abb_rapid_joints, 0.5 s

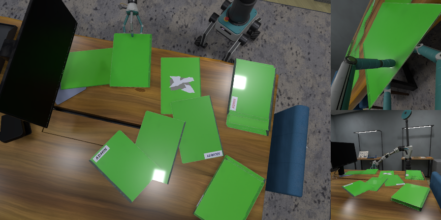R joints 62 44 -81 40 3 43 -115, 856 -342 19, 73 62 -29, -22 -19 -96, 53, tips 0 16 187, 34 24 199, -34 24 200. Torso joints 258. Base. Camera 1359 361 1418, -19 -16 -97, -65 76 1
MoveAbsJ [62.3,44.3,-81.5,40.2,2.5,42.8,-115.2], vmax, fine, tool0;
g_MoveTo 52.9;
Set_thumb [0.0,15.8,186.8];
Set_index [33.6,23.6,199.4];
Set_middle [-33.8,24.3,199.8];
Set_torso [258.2];
Set_base [0.0,0.0,0.0];

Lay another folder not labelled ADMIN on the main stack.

MoveAbsJ [62.4,50.0,-78.5,52.6,2.0,35.0,-113.5], vmax, fine, tool0;
g_MoveTo 60.9;
Set_thumb [0.0,33.8,174.8];
Set_index [33.1,19.0,199.6];
Set_middle [-33.7,19.0,199.7];
